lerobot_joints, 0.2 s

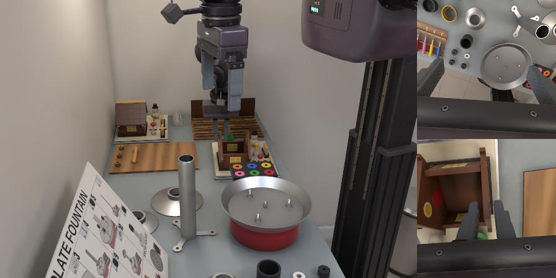R joints 66 69 -113 119 -52 -28 60, 283 -276 109, 0 0 -100, 95 -31 0, 19. L joints 131 34 -123 106 -73 29 156, 474 170 427, 0 0 -100, 0 -100 0, 110. Torso joints 866. Base. Camera 741 803 665, -32 -84 -43, -93 36 0
{"right_j1.pos": 66.3, "right_j2.pos": 69.3, "right_j3.pos": -112.9, "right_j4.pos": 119.3, "right_j5.pos": -52.0, "right_j6.pos": -27.9, "right_j7.pos": 60.0, "right_grip.pos": 17, "left_j1.pos": 130.5, "left_j2.pos": 34.5, "left_j3.pos": -123.4, "left_j4.pos": 105.9, "left_j5.pos": -73.2, "left_j6.pos": 28.9, "left_j7.pos": 155.9, "left_grip.pos": 100, "t1.pos": 866.1, "forward.pos": 0.0, "left.pos": 0.0, "turn_left.pos": 0.0}

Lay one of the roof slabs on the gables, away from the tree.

{"right_j1.pos": 67.2, "right_j2.pos": 70.4, "right_j3.pos": -112.2, "right_j4.pos": 120.9, "right_j5.pos": -53.9, "right_j6.pos": -27.6, "right_j7.pos": 60.9, "right_grip.pos": 17, "left_j1.pos": 130.5, "left_j2.pos": 34.5, "left_j3.pos": -123.4, "left_j4.pos": 105.9, "left_j5.pos": -73.2, "left_j6.pos": 28.9, "left_j7.pos": 155.9, "left_grip.pos": 100, "t1.pos": 866.1, "forward.pos": 0.2, "left.pos": 0.0, "turn_left.pos": 0.0}
